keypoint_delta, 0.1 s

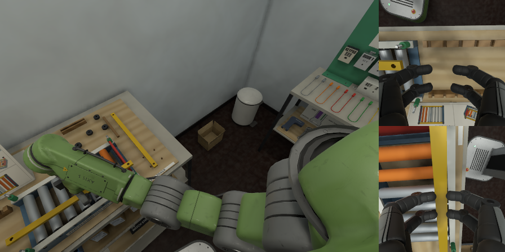R -338 648 224, 0 100 -1, 63 0 -78, 15, tips 18 -16 130, 18 15 130, -18 15 130, -18 -16 130. L -603 617 19, 0 100 0, -78 0 -63, 32, tips 19 24 131, 18 -23 131, -18 -24 131, -18 24 130. Base. Head -26 52. Camera 1646, 0 79 62, 100 0 0

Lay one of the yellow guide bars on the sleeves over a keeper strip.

R497502494508499488490499511t500511494i500482489m500482489r500519489 L500500501497500496504500502t500500500i500500500m500500500r500500500 B500500500 E501500
